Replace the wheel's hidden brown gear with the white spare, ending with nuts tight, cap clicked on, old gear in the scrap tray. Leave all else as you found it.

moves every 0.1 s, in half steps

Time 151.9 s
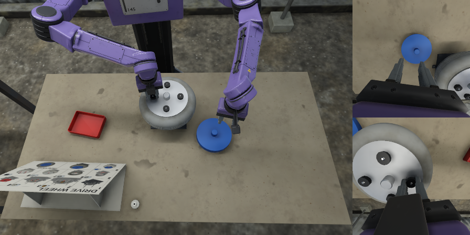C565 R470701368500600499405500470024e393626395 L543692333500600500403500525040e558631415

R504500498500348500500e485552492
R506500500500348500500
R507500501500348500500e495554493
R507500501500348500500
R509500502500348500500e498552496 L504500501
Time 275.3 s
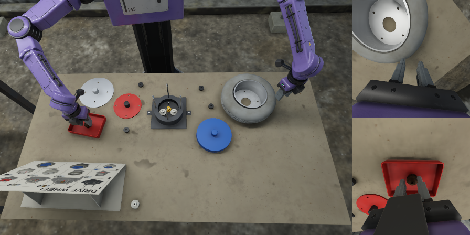C565 R389730351500600500400500501032e345656420 L610711371500600500590500543032e582621442

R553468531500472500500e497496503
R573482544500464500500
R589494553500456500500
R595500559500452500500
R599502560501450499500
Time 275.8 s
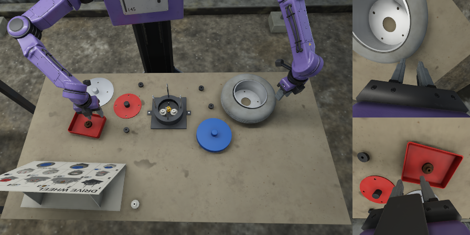C565 R403726359500600500403500477046e346656419 L610711371500600500590500543032e582621442

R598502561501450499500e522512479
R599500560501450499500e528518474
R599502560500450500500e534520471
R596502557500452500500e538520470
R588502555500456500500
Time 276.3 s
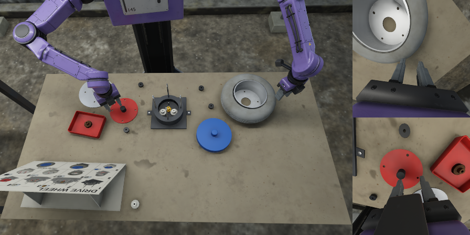C565 R423726371500600500417500445046e351659414 L610710371500600500590500543032e582621442

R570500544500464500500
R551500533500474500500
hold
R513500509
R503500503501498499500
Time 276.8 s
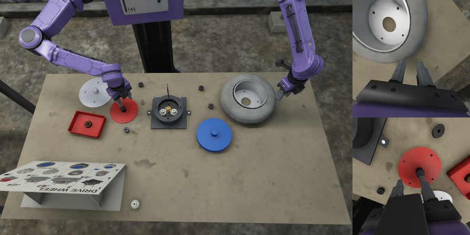C565 R433726377500600500427499431046e356660410 L610711371500600500590500543032e582621442

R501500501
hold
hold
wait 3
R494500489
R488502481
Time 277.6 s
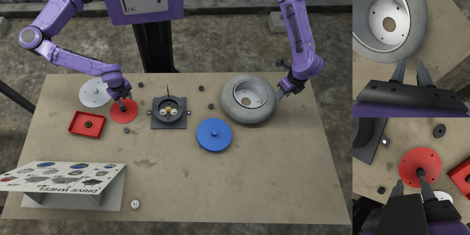C565 R433727377500600500428500431046e356660410 L610711371500600500590500543032e582621442

R480510468500498500500
R478520464
R481536470e502518504
R488548481e507528504
R494548492
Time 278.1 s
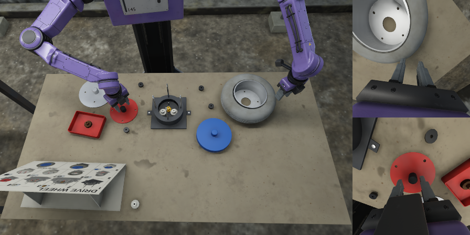C565 R429731371500600500428500430046e356662411 L610711371500600500590500543032e582621442

R499540499
R500524500
R500512500
hold
R500502500500500500460
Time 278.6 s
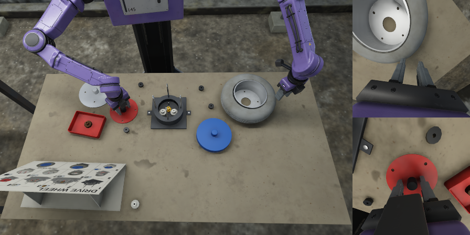C565 R429737371500600500428500430046e357665411 L610711371500600500590500543032e582621442

R500500500500500500460
R500500500500500500463
hold
R500498500
R500490500
R500480500
R500464500
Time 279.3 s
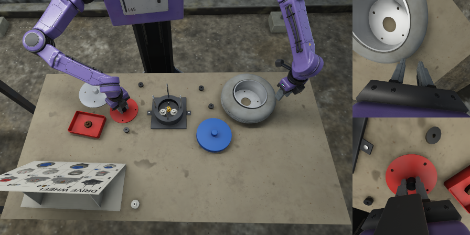C565 R429736371500600500428500430025e357664411 L610711371500600500590500543032e582621442

R500454500
R499454501
R500462500
hold
R500488500
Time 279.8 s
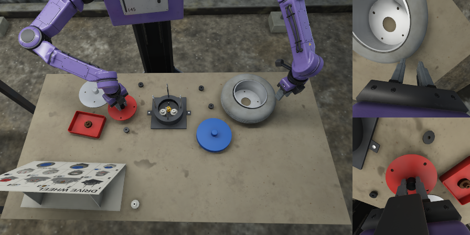C565 R429728371500600500428500430025e356660410 L610711371500600500590500543032e582621442

hold
hold
hold
R500482500e499500501
R500468500
R500456500
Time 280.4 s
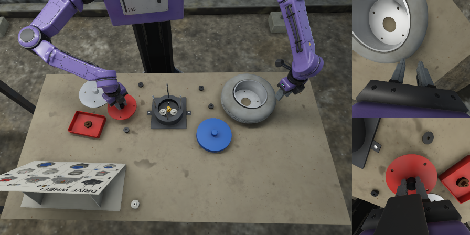C565 R429726371500600500428500430025e356660410 L610711371500600500590500543032e582621442

R500456500
R500468500
hold
hold
hold
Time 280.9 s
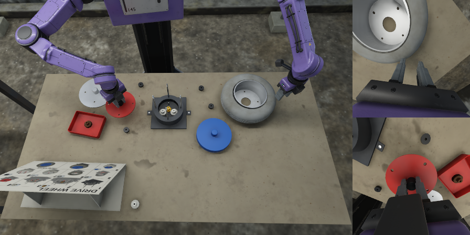C565 R429720371500600500428500430025e355657410 L610711371500600500590500543032e582621442

hold
B501500497
B504500489
R500498500 B509500477
L497500494 B515500466
R497500497 L495500493500502500500 B520499457
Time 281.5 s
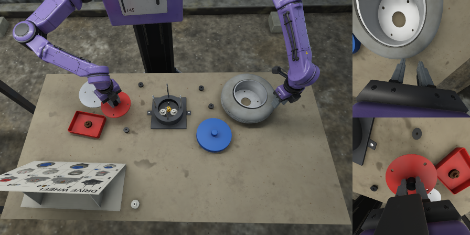C565 R424720371500600500425500434025e350657414 L604710361500600500592500538032e579621431

R496500499 B524499448
L497500497 B526499440
B529499434
L497498500 B531498427
R497500500 B533498423
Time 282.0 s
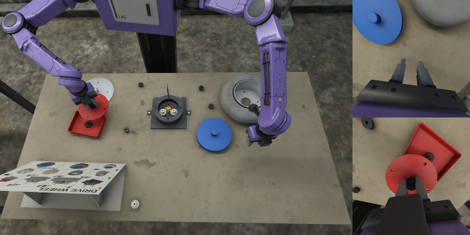C565 R398720368500600500412500452025e335657428 L572711319500600500599500516032e562621390

B533498422
B532498424
B530498425
B528498430
B526499438
